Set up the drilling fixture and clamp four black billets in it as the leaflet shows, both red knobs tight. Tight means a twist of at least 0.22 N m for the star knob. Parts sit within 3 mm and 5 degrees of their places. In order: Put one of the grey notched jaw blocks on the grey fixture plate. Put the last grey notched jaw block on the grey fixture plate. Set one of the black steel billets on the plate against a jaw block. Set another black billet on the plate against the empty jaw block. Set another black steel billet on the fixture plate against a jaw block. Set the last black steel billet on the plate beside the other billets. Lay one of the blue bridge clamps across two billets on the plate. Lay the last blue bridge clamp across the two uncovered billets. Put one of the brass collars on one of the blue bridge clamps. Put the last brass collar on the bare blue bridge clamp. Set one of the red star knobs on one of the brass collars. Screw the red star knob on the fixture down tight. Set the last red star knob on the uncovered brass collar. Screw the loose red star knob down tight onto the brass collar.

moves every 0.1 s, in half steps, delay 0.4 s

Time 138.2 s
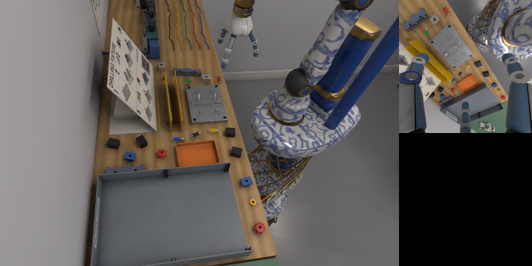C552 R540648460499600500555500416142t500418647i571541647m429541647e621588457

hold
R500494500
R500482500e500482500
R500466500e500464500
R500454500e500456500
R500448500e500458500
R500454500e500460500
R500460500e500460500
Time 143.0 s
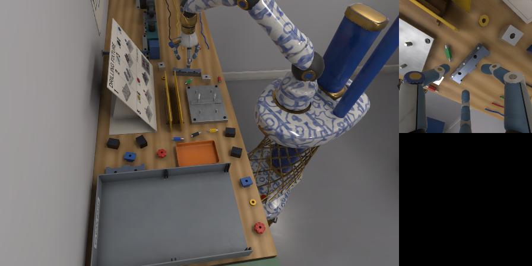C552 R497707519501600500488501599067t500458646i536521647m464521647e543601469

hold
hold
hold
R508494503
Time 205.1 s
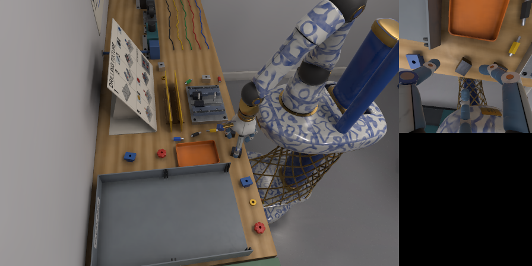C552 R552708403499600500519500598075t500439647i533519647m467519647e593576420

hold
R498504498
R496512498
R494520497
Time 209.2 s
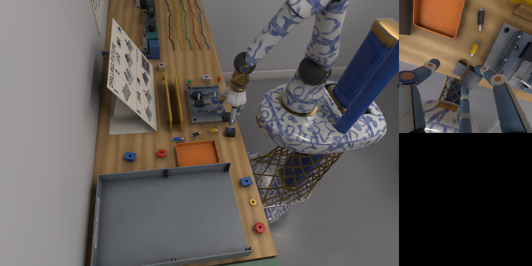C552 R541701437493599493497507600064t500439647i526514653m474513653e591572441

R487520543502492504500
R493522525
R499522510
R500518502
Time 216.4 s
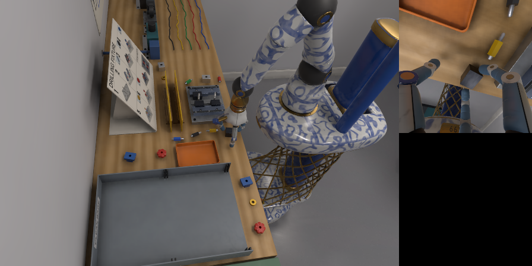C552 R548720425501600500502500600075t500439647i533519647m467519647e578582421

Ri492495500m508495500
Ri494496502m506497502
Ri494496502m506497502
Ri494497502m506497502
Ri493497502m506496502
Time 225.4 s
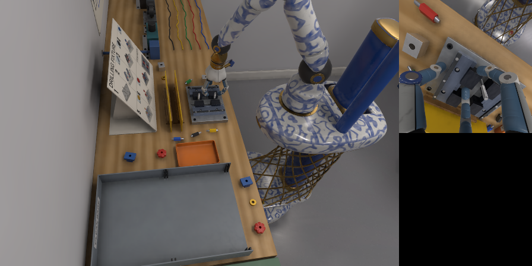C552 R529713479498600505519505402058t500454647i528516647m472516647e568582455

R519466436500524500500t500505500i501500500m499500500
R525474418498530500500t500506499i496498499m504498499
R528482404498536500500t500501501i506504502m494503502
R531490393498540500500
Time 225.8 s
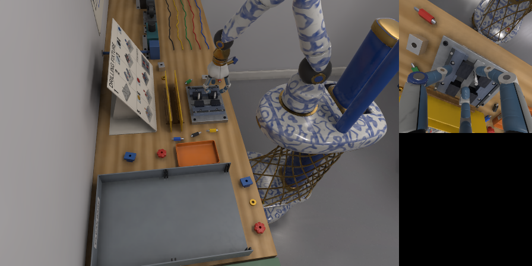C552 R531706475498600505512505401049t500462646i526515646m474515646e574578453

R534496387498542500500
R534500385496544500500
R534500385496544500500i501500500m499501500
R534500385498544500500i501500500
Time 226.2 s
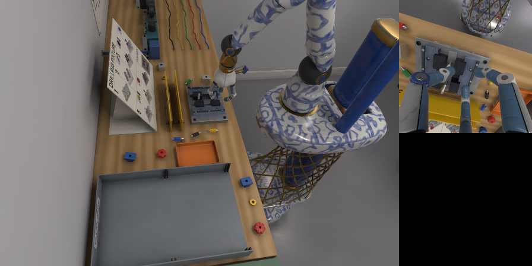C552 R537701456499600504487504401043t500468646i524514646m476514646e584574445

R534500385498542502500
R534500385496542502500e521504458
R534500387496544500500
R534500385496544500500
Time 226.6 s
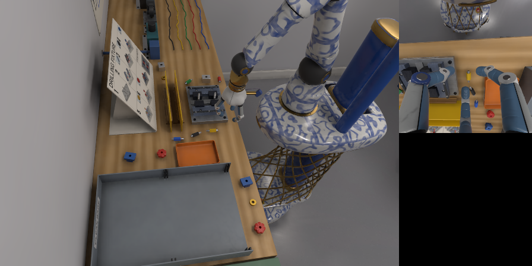C552 R546701428499600504452503412047t500468647i527516647m473516647e592572436

R532504387496542500500
R532512391496540500500
R531520399496538500500
R525528412496532500500
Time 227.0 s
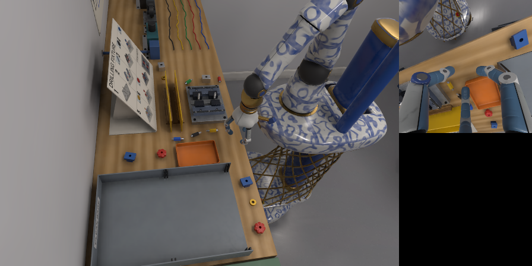C552 R553701406500600503429502430048t500468647i528516647m473516647e596573428

R520532428496526500500
R514534447496520500500
R510532465498514500500
R504522480
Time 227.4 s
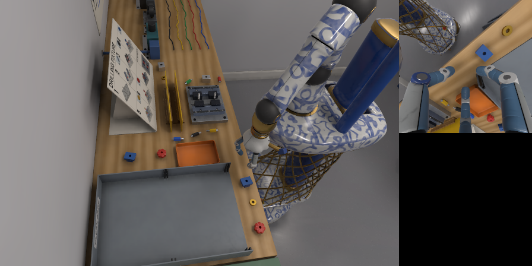C552 R561705381500600502410501456048t500468647i528516647m473516647e598578413

R501514490498502502500
hold
hold
hold
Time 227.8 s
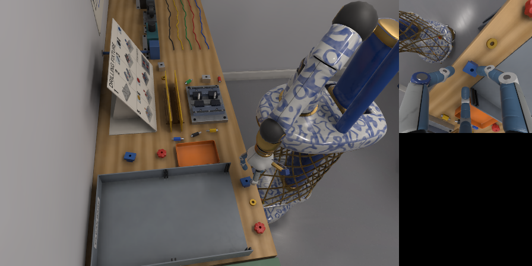C552 R563711373501600501406501466048t500468647i528516647m473516647e598582406

R498506502
R496512502500502498500
R494522499
R492530499500502500500
R494532499
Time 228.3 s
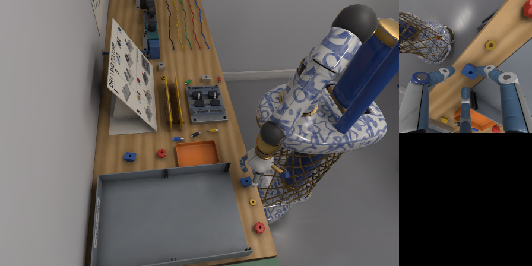C552 R563712372500600500406500466048t500468647i528516647m473516647e597583404

R498530502
R500522502
R500514500498502500500
hold
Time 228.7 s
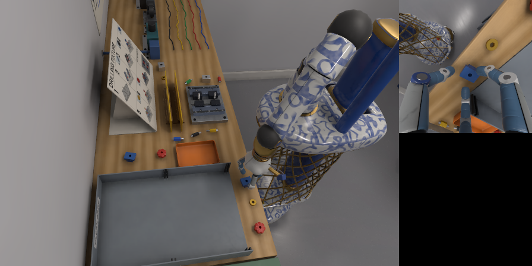C552 R562718372501600501405501468048t500468647i528516647m473516647e594587400

hold
hold
Rt500484500i494497502m506496502
hold
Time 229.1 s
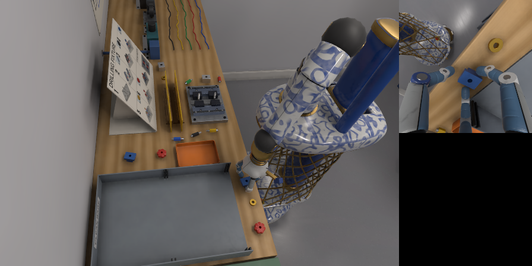C552 R562722372501600500405501468048t500468647i528516647m473516647e592589399

Rt500487500i494496502m506496502
Ri494496501m506497501
Ri494496501m507496500
Ri493497501m508496500
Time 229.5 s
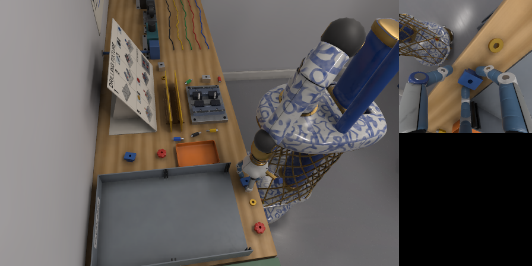C552 R562722372501600500405500468050t500460647i526515648m475515648e592589399

Rm508496500
Ri490497499m510496499
Rm511496497
Rm511497497
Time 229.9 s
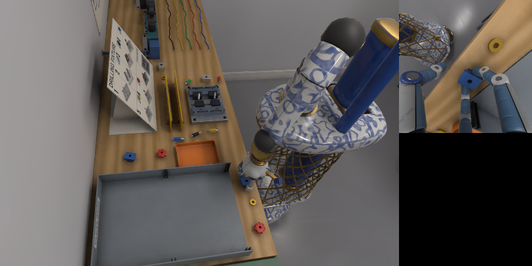C552 R562722372500600500405500468048t500452647i522511651m480511650e592589399

hold
hold
R500498500
R500492502
R497480506500496500500
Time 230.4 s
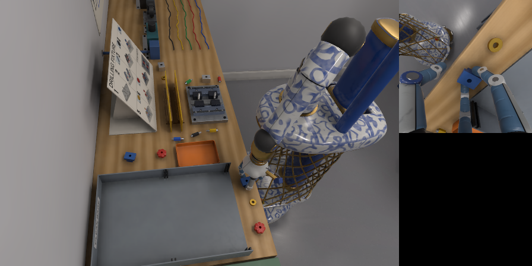C552 R562722372500600500405500468047t500452647i522511652m480510652e592589399

R495468513500494500500
R489452525500490500500e517472532
R482440538502484500500
R474432552502478500500
R467430565502474500500
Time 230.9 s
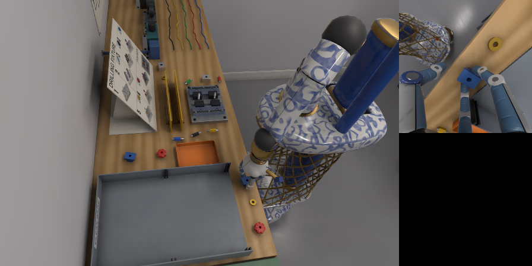C552 R561719373500600500406500466047t500452647i522511653m481509652e593586402

R459436580502468500500
R456446592504462498500
R451462599504458498500
R447474605504456500500
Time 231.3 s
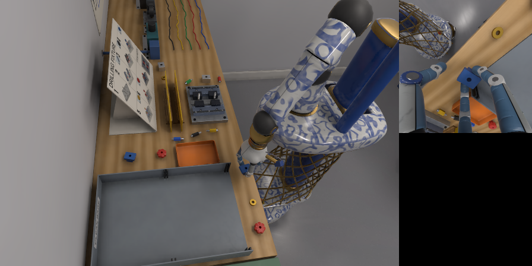C552 R556706382500600500411500454047t500452647i522511653m481509652e596578415

R446486609504454500500
R446494613504454498500
R444500613504452498500
R444500613504452498500
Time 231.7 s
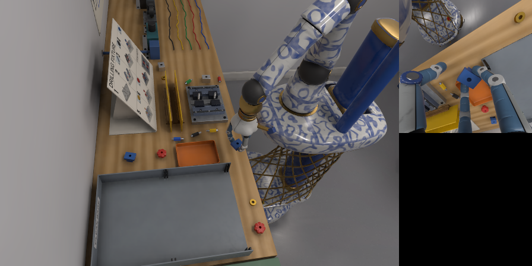C552 R546696402500600501428501430047t500452647i522511653m481509652e595573429

R444500615504452500500
R444500615504452500500
R446502611504454498500
R449506605504456498500e454518521
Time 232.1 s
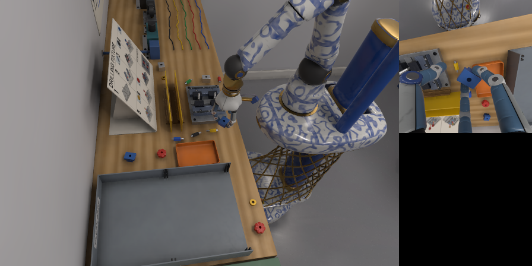C552 R534695427500600503458503410047t500452647i522511653m481509652e588573436

R454510594504462500500
R459514580504468500500
R470516559502476500500
R479516542502482500500
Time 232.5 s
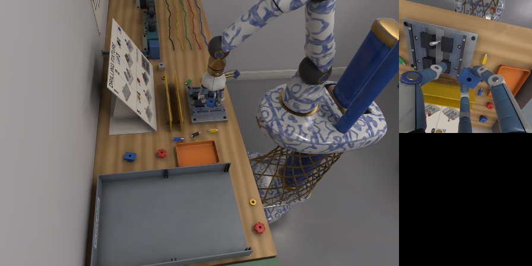C552 R522695451500600505491505400047t500452647i522511653m481509652e578576441

R489512525502488500500
R495508512
R498506502
hold
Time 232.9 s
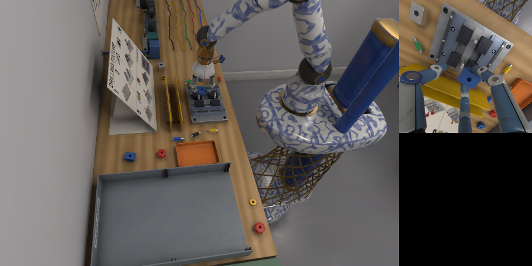C552 R514698466500600506514506401047t500452647i522511653m481509652e570580446

R500498500
hold
hold
R500504498502498498500
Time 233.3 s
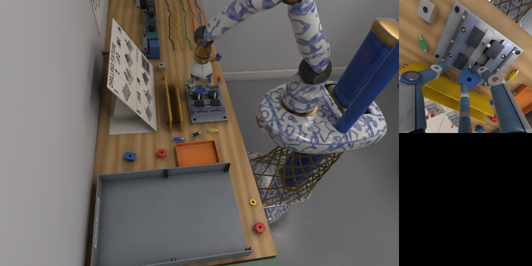C552 R512700469500600507517507402047t500452647i522511653m481509652e569581447

R500510498504494496500
R500514498
R500514500
R500508500
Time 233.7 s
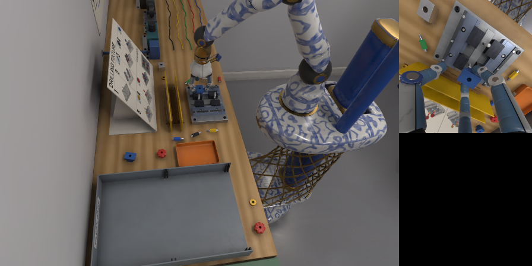C552 R512700469499600507517507402047t500452647i522511653m481509652e569581447

hold
hold
hold
R500508500
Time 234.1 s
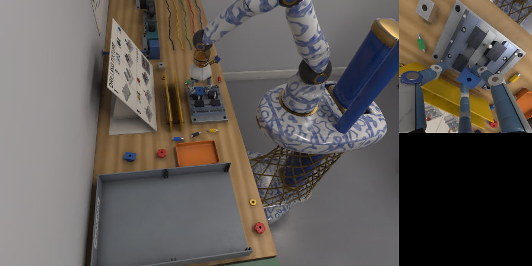C552 R512703468501600509520508402047t500452647i522511653m481509652e566583446

R500516500
R500522500
R500522500
R500520500
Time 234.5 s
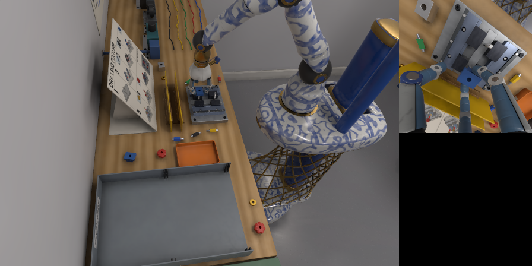C552 R512704468501600509520509402047t500452647i522511653m481509652e566583446

R500518500
R500520500
R500518500
R500510500
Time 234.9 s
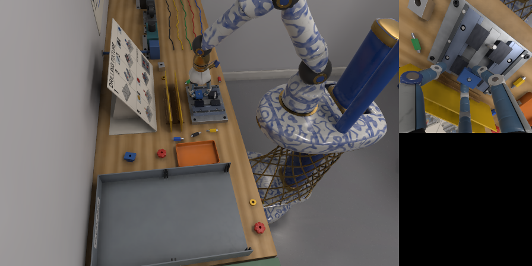C552 R512709468501600509520509402047t500452647i522511653m481509652e563585446

hold
R500500500
hold
hold
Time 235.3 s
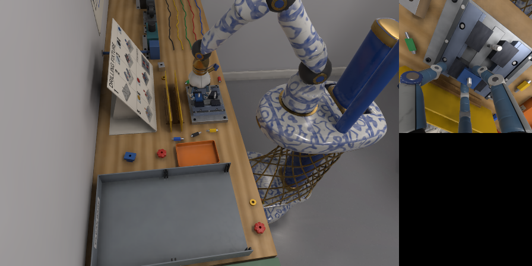C552 R512713468501600509520508402047t500452647i523511653m481509652e561587446

hold
Ri506504499m494504499
Ri505505499m494505499
Ri505505499m495505499
Ri506505499m494504499
Ri505504498m494504498
Ri504503498m494504498
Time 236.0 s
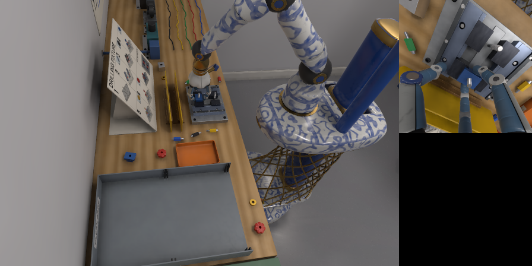C552 R512713468501600509520508402052t500452647i525513652m478511651e561587447

Ri502501498m497502498
Ri500500498m499501498
Ri498499498
Ri498499498
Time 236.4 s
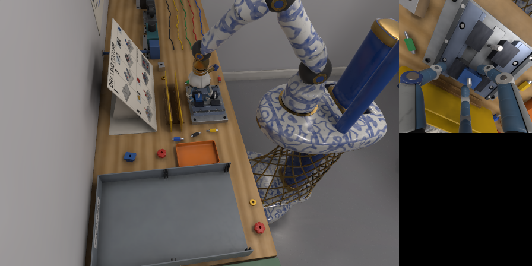C552 R512713468501600509520508402062t500452647i531518650m472516649e561587447

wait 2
R500496500
R500492500
R498484498500502500500
R495476493500506500500
R488470483500514500500
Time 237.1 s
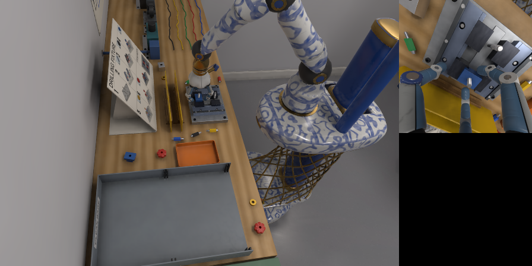C552 R512713468501600509520508402061t500452647i529517647m471517647e561587447

R479466472500522502500
R466462458500534502500
R457460447500544504500e500504460
R449464434498554504500e495512453
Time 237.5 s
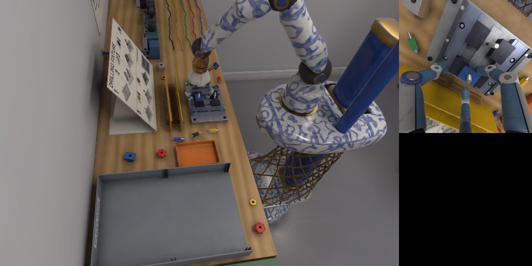C552 R511709467501600509517508402061t500452647i529517647m471517647e563585445

R442466425497562506500
R441468427498560504500
R445472432498556504500
R456478443498546504500
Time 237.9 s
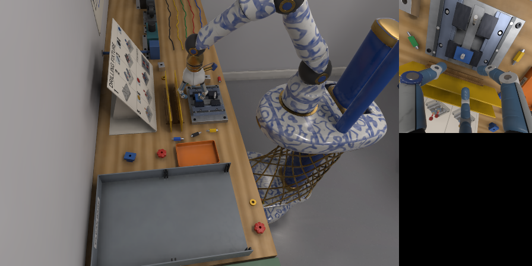C552 R504700457501600508488508401061t500452647i529517647m471517647e564586437

R466482456498536504500
R477486471498524502500
R486492484500514502500
R493496493500508502500
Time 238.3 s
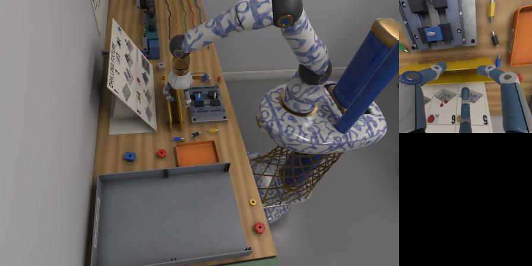C552 R493694443501600506450506414061t500452647i529517647m471517647e561590430

R498498498
hold
hold
R500500500 B503502500
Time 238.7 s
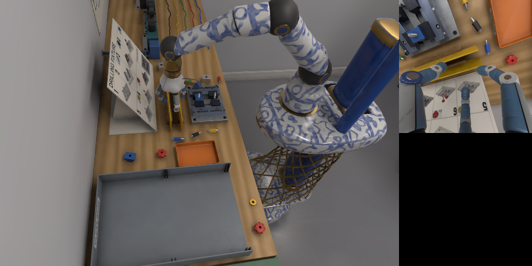C552 R487691436501600505433504426061t500452647i529517647m471517647e559593426

B510509500
B519517501
B524522501
B522521501
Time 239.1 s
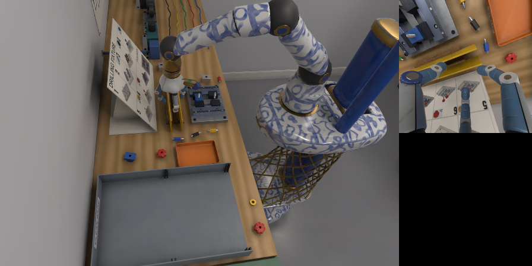C552 R487691435501600505432504426061t500452647i529517647m471517647e559593426

B515514500
hold
hold
hold
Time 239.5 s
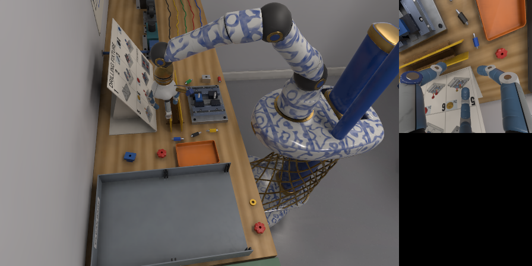C552 R479691424501600505433504426061t500452647i529517647m471517647e552593416

hold
hold
hold
hold
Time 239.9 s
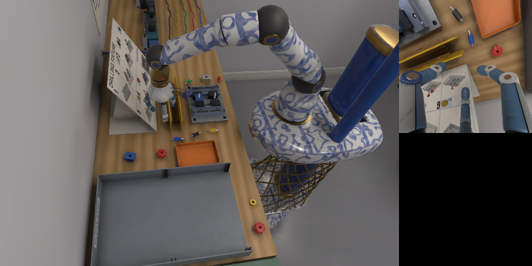C552 R478691423500600505433504426061t500452647i529517647m471517647e550593414

hold
R499504492500506500500t500505500i499499500m502499500
R496508481500512500500t500510500
R489514467500520502500t500512500
R483522452498532502500t500509500i499499500
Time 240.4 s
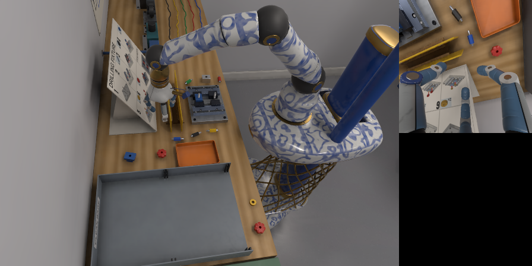C552 R478691423501600505433504426061t500452647i529517647m471517647e550593414

R470530441498544502500t500505498i491495497m508496497
R457536433498552502500t500503500i499500500m500500499
R441542427498560504500t500503500m498501500
R433546429496564504500
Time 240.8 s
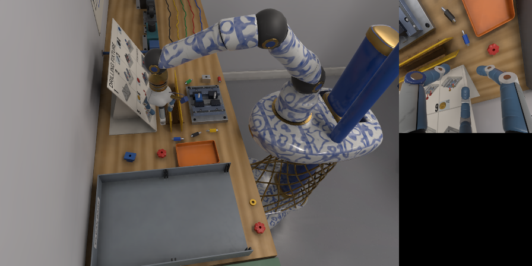C552 R476694418500600505424503435052t500462647i528516647m472516647e549596410

R434546441496558504500i502501500m498501501
R438542455498548504500
R449534466498536504500
R462528476496526504500
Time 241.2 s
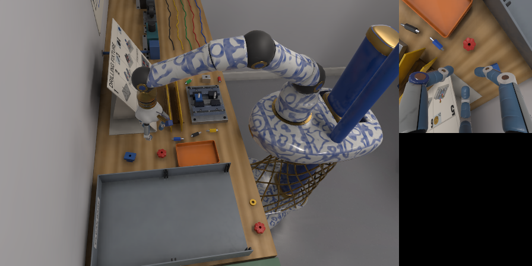C552 R466702402501600503404502472047t500467647i526515647m474515646e540613403

R477518488498516502500
R488512495498508502500
hold
hold
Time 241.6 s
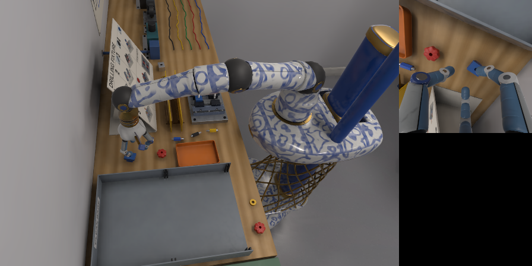C552 R454710393501600501400501505048t500468647i527516646m472516647e531631403

hold
hold
R500506502
R500512504
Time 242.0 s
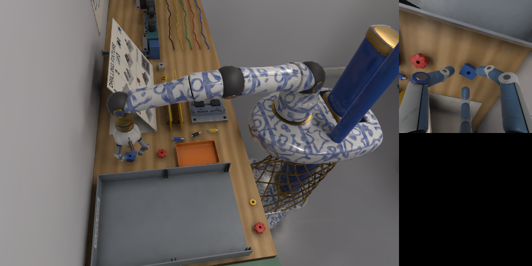C552 R452713391500600500401500511048t500468647i527516646m472516647e530633404

R499520506
R499528506500502500500
R500532504
R500532502
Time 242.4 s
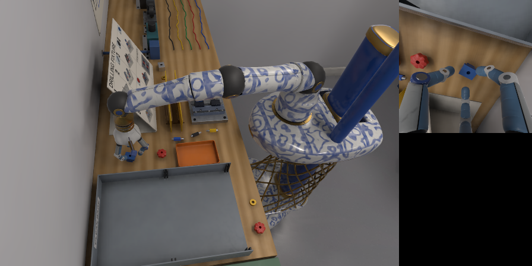C552 R452714391500600500401500511048t500468647i527516646m472516647e530634404

R500522500
R500514500
hold
hold
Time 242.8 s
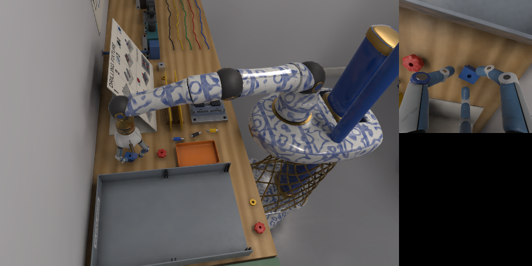C552 R452720392500600500401500512048t500468647i527516646m472516647e529637405

hold
Rt500484500i494497502m506496502
hold
Rt500487500i494496502m506497502
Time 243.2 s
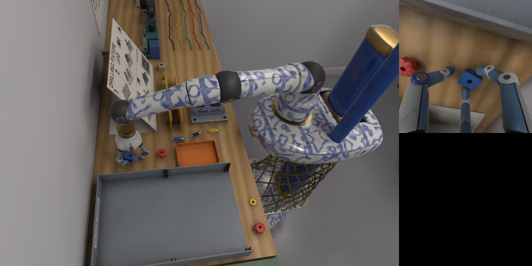C552 R452723392500600500401500512048t500468647i527516646m472516647e529638405

Ri494496501m506497501
Ri494496501m507496501
Ri493497501m507496500
Rm508496500
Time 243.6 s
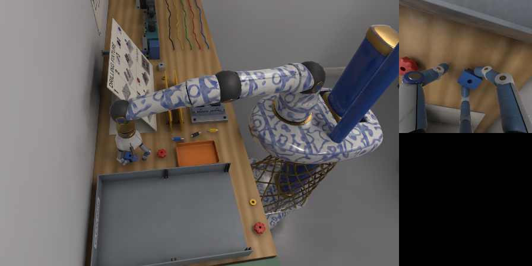C552 R452723392500600500401500512051t500453647i523513649m477513649e529638405

Ri490497499m510496498
hold
hold
R502498500
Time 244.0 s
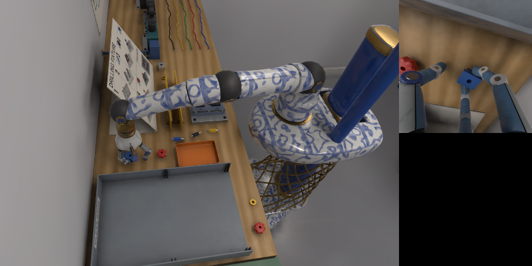C552 R452722392500600500401500512048t500451647i522511652m479511651e529638405

R502492500
R506480505500502500500
R511466511500504500500
R520448520500510500500e523442488
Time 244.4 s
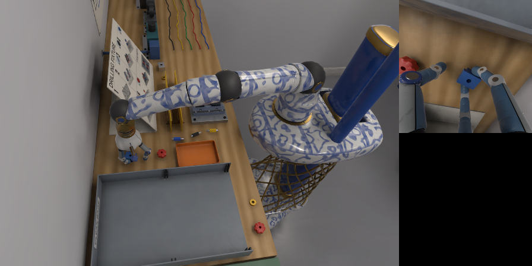C552 R452722392500600500401500512047t500451647i521510652m480509651e529638405

R529436529500514500500e530428487
R542430541500520500500
R555428552500526500500
R566434563498530498500
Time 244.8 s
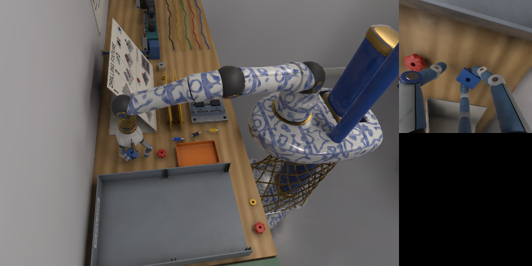C552 R454715395500600500401500515047t500451647i522510653m480509651e532630403

R573444570498534498500
R578460577498538498500
R586472582498540496500e549436513
R589484586500542496500
